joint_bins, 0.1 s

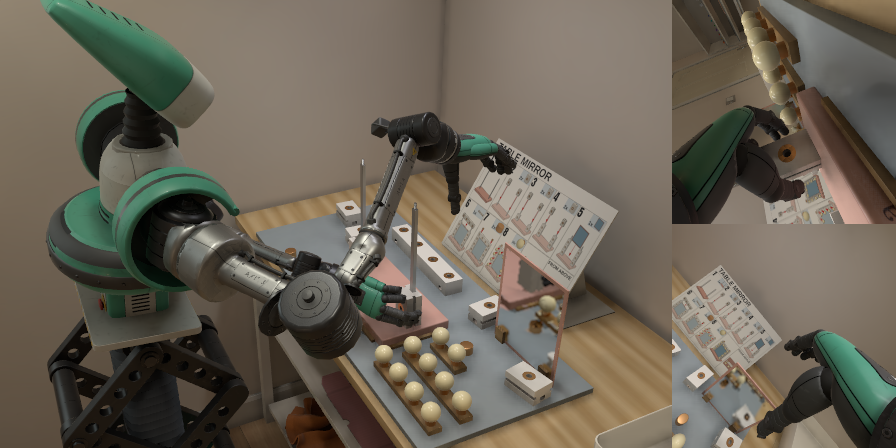R joints 80 70 -47 113 71 -67 19, 546 -268 416, 34 0 -94, 89 33 32, 96, tips 15 -12 123, 21 106 124, 4 106 125, -13 107 122, -28 104 102. L joints 32 18 -67 98 -24 -33 -18, 500 -113 77, 93 0 -35, -1 100 -1, 64, tips 15 -7 124, 24 -86 126, 6 -86 125, -10 -41 63, -21 -40 56. Torso joints 265. Base. Camera -158 -1273 1026, 35 80 -49, 91 -41 -2

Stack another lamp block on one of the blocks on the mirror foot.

128 128 128 128 128 128 128 255 128 128 128 128 128 128 128 128 128 128 128 128 128 128 128 125 129 127 133 127 125 127 172 128 128 128 128 128 128 128 128 128 128 128 129 128 128 128 128 128 128 128
